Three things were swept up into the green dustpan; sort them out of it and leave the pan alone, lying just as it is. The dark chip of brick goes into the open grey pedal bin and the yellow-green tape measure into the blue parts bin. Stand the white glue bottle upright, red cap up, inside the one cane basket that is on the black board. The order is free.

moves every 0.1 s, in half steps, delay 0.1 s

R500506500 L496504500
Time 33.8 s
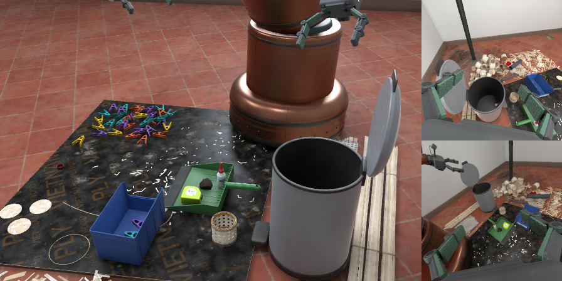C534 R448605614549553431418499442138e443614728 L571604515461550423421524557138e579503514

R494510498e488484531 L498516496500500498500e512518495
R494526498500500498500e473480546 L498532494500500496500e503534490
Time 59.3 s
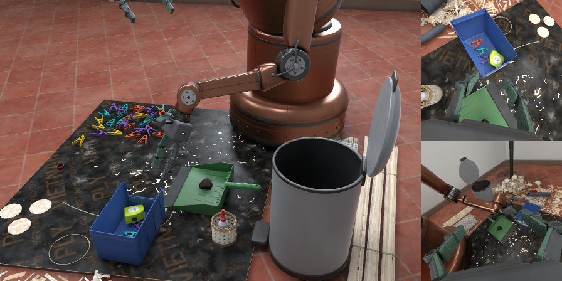C534 R448612614549553431419499442138e434612735 L456715535461588473449504586071e565648574

L607542587511488489500e612506569
L607552583511490489500e606500569
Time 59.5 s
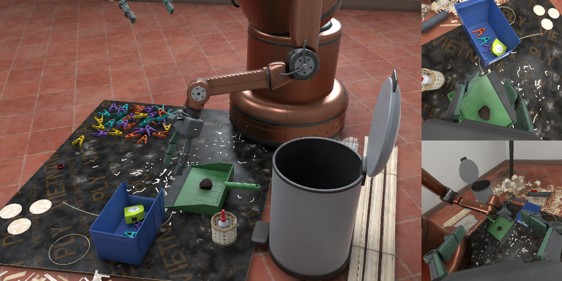C534 R448612614549554431419499442138e434612735 L466717542465590474446503584071e572649580

L603562580511490489500e600496570
L596574574511490491500e590494566
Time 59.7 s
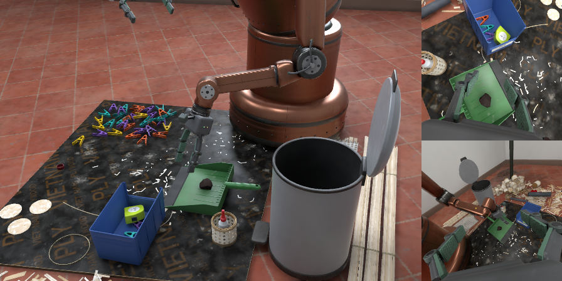C534 R448612614549554431419499442138e434612735 L475721549468592476443502582071e579649585

L582582563508492493500e575492559
L561586550506492492500
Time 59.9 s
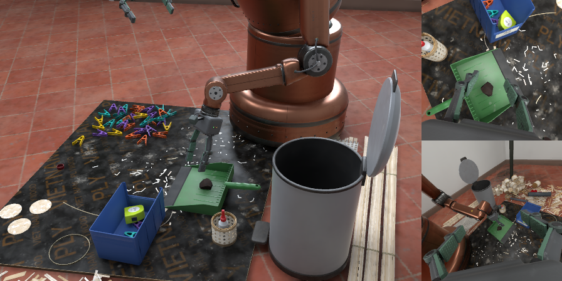C534 R448612614549554431419499442138e434612735 L483727556471593478441501580071e583649589

L536580530
L517564515
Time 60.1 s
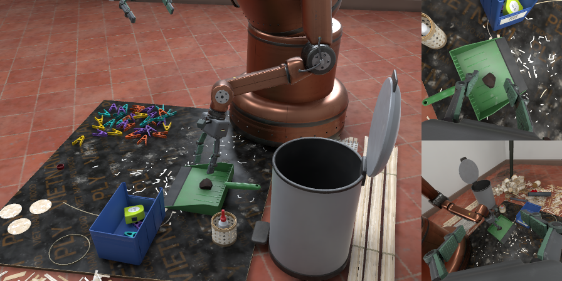C534 R448612614549554431419499442138e434612735 L488733560474594479439501579071e584649592

L506540506502498498500
hold
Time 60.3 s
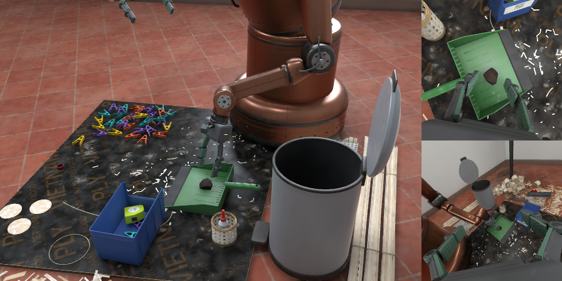C534 R448612614548554431419499442138e434612735 L490738561474594479438501579071e583649592

hold
hold
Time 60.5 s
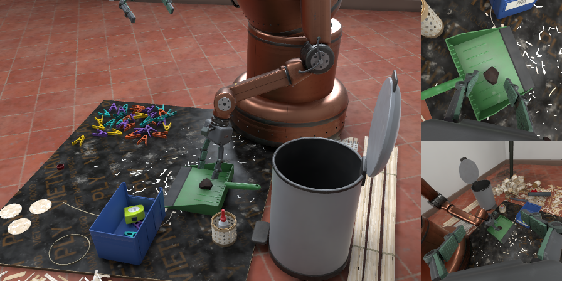C534 R448612614548554431419499442138e434612735 L490739561475595479438501578071e583649592

L498526498502494500497
L494546496502490500500
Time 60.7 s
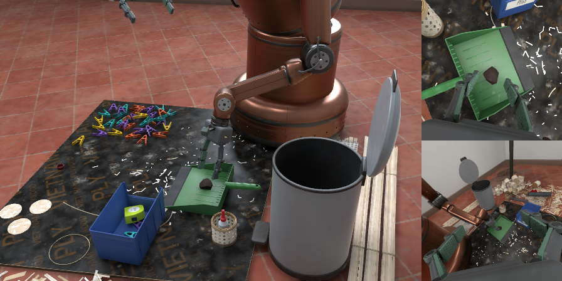C534 R448612614548554431419499442138e434612735 L490740561475595479437500578070e583649592

L494560496502490500500
L492558496
